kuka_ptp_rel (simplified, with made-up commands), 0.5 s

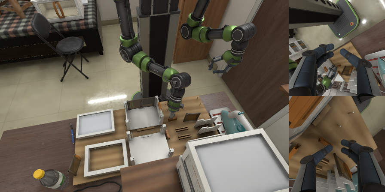R joints -33 -2 102 -24 -88 -109, 415 -22 78, -14 19 -97, -76 61 23, 20, tips 0 -20 145, 12 18 146, -12 17 146. L joints 17 -21 141 0 -109 -152, 270 236 217, -29 -41 -87, 65 58 -49, 14, tips 0 16 146, 12 -15 146, -12 -15 146. Torso joints 684. Base. Camera 830 -273 842, -59 11 -80, 20 98 -1

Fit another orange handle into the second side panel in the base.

R: PTP_REL {A1 1.30, A2 -0.93, A3 0.00, A4 4.22, A5 9.04, A6 -19.28}
R: GRIP(21.5)
L: GRIP(14.9)
